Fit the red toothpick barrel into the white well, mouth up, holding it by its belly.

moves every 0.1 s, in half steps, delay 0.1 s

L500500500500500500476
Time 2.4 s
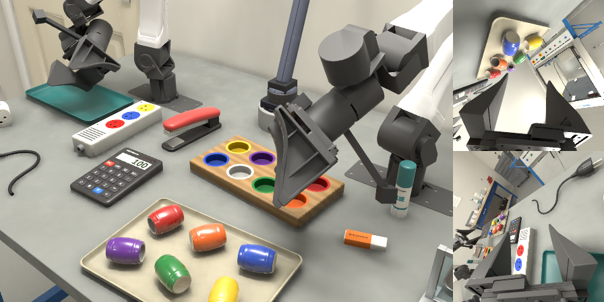C531 R413597492491535407430564530075 L517597386422546458505438422075

L496500502504496498500
L490502503510490497500
L480502507517484497500
L470500510524480495500
L458500517526476494500
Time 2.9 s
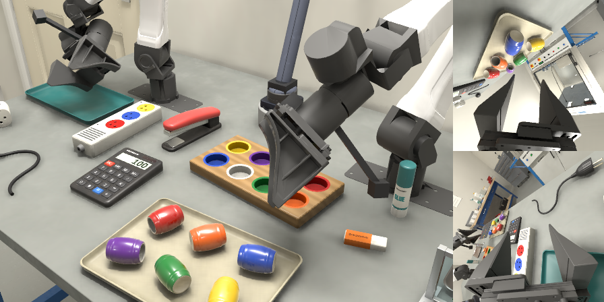C531 R413597492491535407430564530075 L515598387426551456511445417051

L449502519529474494500
L441508524529474494500
L435508524529476494500
L432510529528476493500
L429512532529476491500
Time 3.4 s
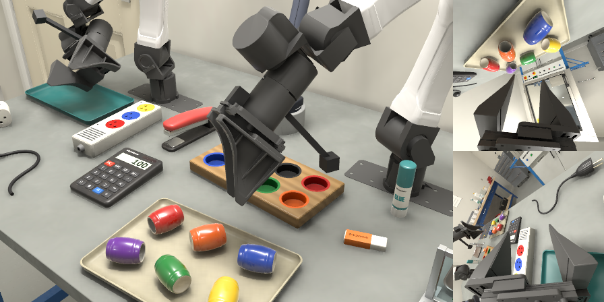C531 R413597492491535407430564530075 L501599392438565456527465410051

L428514534529474491500
L428514531529474491500
L432516529528474493500
L434516526528476493500
L442518525529476491500
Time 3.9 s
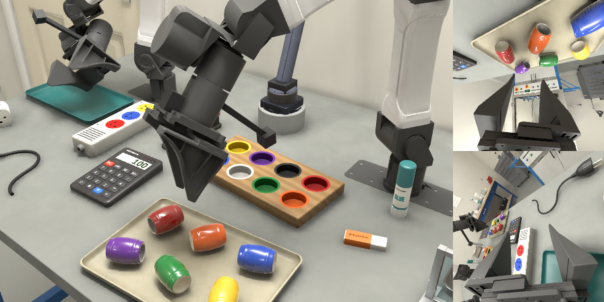C531 R413597492491535407430564530075 L482602400452579462547486413051

L452520522530474492500
L466522520528476493500
L475522517524480495500
L485518511516486495500
hold
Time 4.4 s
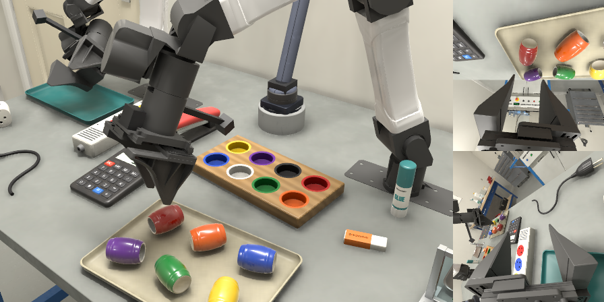C531 R413597492491535407430564530075 L474606403461588471561501421051

hold
hold
L502524504502498501500
L504548508
L508562506
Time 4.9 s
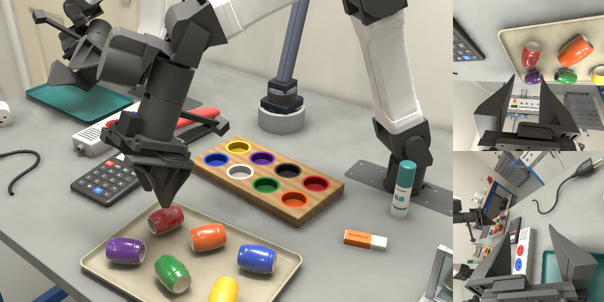C531 R413597492491535407430564530075 L473609405462588472562502422051

L505556506
L501546506
L499540504
L500530503500500500500
L502522501
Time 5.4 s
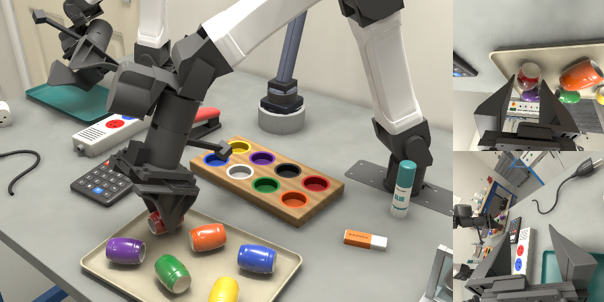C531 R413597492491535407430564530075 L474620405462588472563503422051

hold
hold
hold
L500506503500500500483
hold
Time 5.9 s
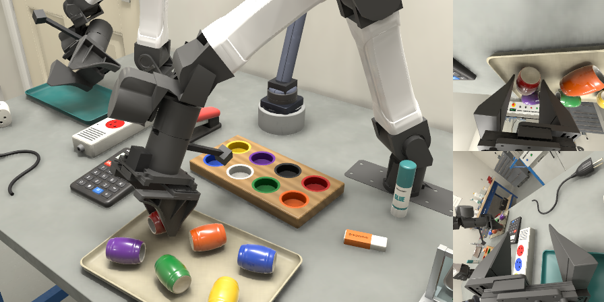C531 R413597492491535407430564530075 L474622405462588472563503422040

hold
L503506502501500498495
hold
L502504504
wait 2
L502498504500510497500
L500492503500520497500
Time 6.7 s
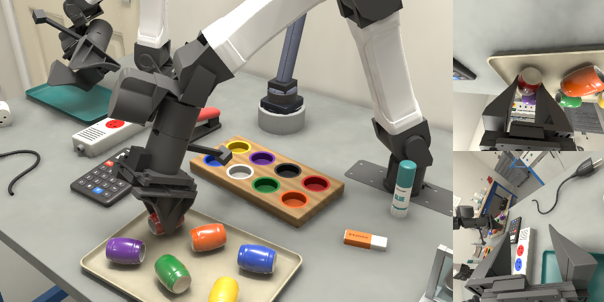C531 R413597492491535407430564530075 L474622405462588472563503422037

L501486506501530498500
L498482503502536501500
L496478499500540503500
L496476499498540503500
L496478499498540503500
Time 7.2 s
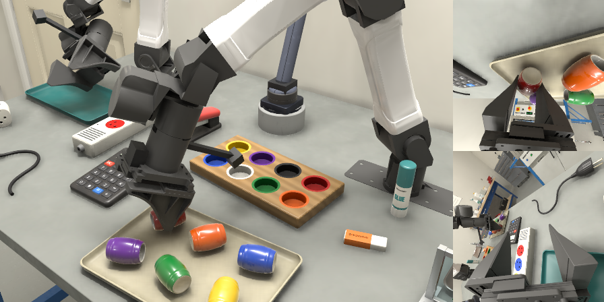C531 R413597492491535407430564530075 L474621406458589483542502409037

L496480499499540502500
L496484499499540502500
L497486500500540503500
L499488502500540503500
L497490500499540502500
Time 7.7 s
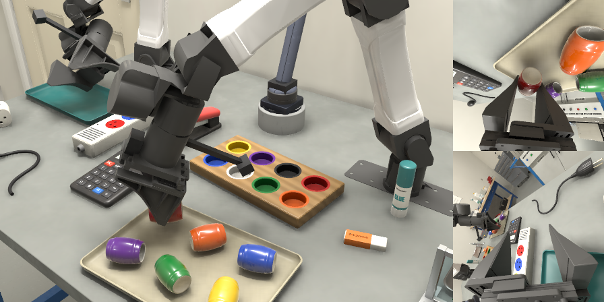C531 R413597492491535407430564530075 L474618406454589498509502400037

L496490499499540502500
L498494499500540500500
L500498500500542500500
L500502500500540500500
L500502500500540500500
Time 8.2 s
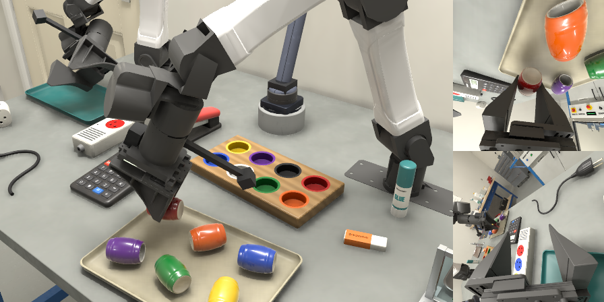C531 R413597492491535407430564530075 L474616407456589513474501403037

L500500500500540500500
L498500499500540500500
L497502500500540500500
L499504502500540500500
L502506501500540500500
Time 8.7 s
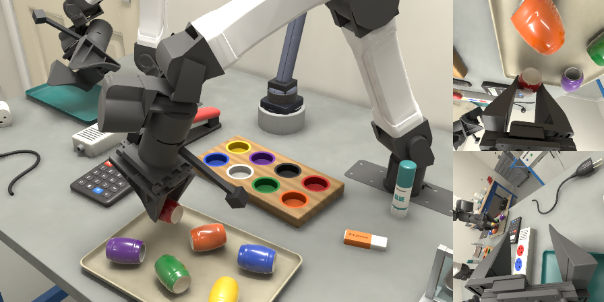C531 R413597492491535407430564530075 L475617407464589527443501418037

L500508500500540500500
L500508500500540500500
L500508500502540501500
L501508498502540501500
L501510498500536500500
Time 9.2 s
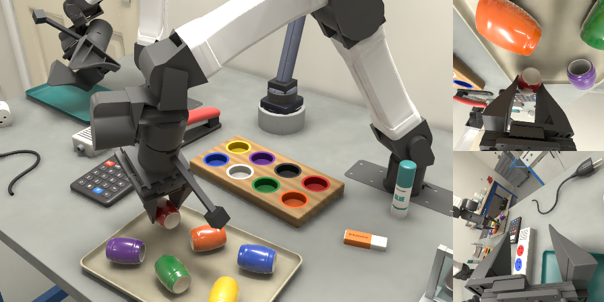C531 R413597492491535407430564530075 L475619407475589537419502442037

L500512500500530500500
L500516497500518500500
L498516499
hold
L500504500
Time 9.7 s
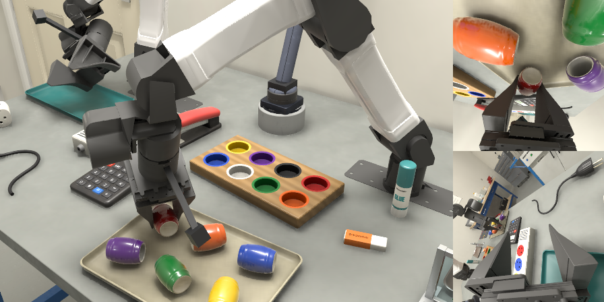C531 R413597492491535407430564530075 L475622407483590541408501460037

L500504500
hold
L501502498500500500514
hold
hold
hold
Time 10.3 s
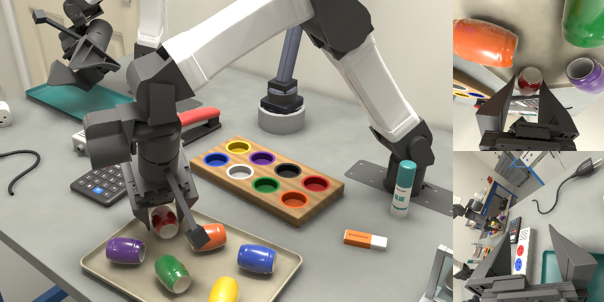C531 R413597492491535407430564530075 L475622407483590541408501460051

hold
L501498498494500495500
L501494498484500491500
L501492496473498486500
L501492498469498482500
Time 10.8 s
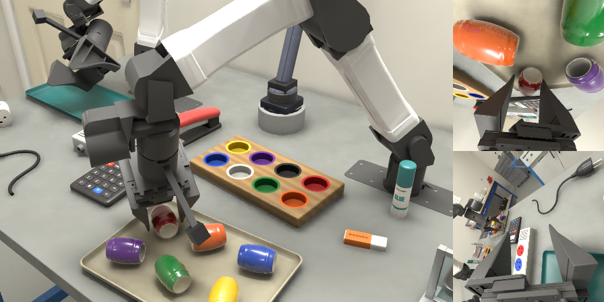C531 R413597492491535407430564530075 L476622407487593535408502460051

L501494498464498481500
L501494498463498483500
L500494497462498484500
L500494497461498486500
L500496497460500490500
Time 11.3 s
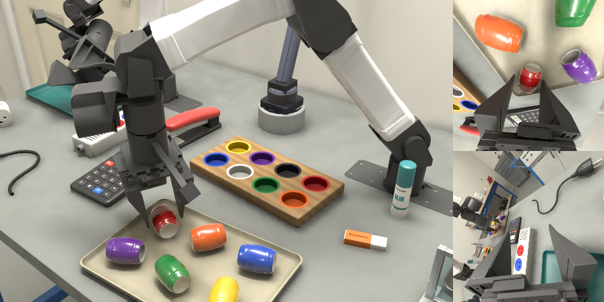C531 R413597492491535407430564530075 L476620406499600508409503458051

L500496497460500493500
L500498497459500495500
L501500498459498495500
L501502498460500498500
L501502498460500500500
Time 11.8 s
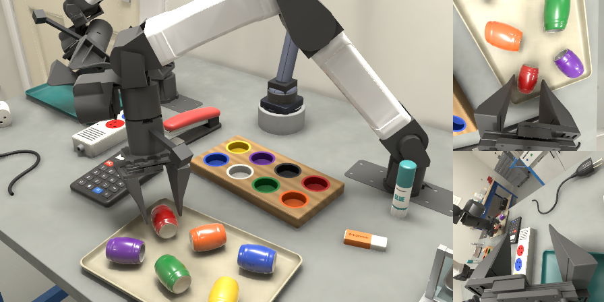C531 R413597492491535407430564530075 L476618406505596474410493458051

L501504498463502503500
L500504497469502502500
L500504497482500501500
hold
hold
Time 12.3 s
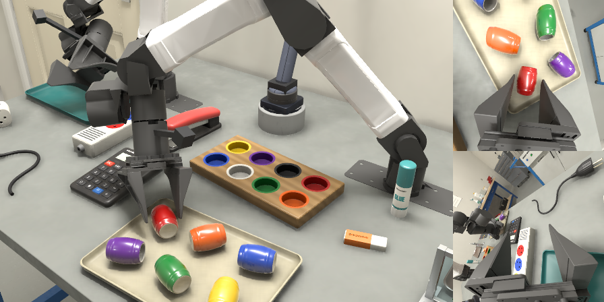C531 R413597492491535407430564530075 L476618405503586449410481462051

hold
L502514501499498494500
L503522502500496490500
L500524503501498491500
L498516503
L498508503
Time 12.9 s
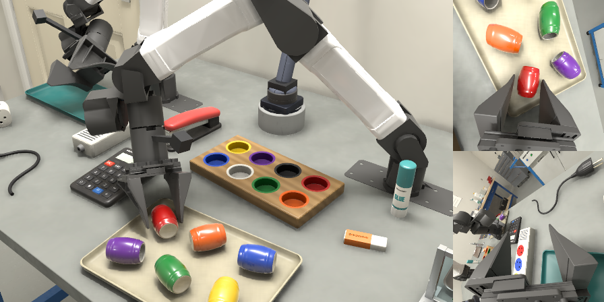C531 R413597492491535407430564530075 L476622405508586449410485460051

hold
L499504502500500500483
hold
hold
L500504500500500500494
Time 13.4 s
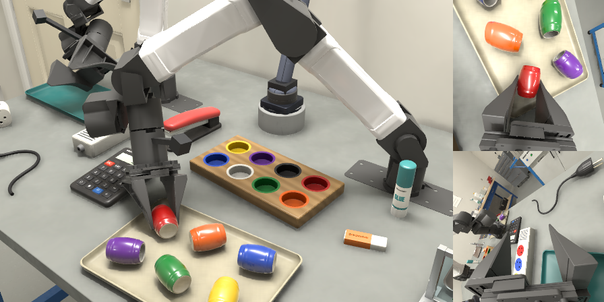C531 R413597492491535407430564530075 L476622405508586449410485460037

hold
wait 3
L502488504509500501500
L504470508519502504500
L507458515529504508500
L511454518533506512500
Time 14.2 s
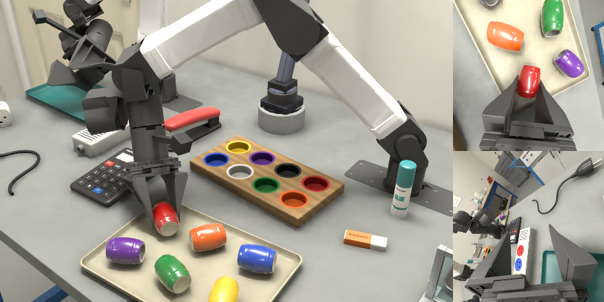C531 R413597492491535407430564530075 L477620406507589454409487460037

L518456523537506514500
L523460527537508514500
L528466530535510513500
L530470534535512513500
L533472536537514514500
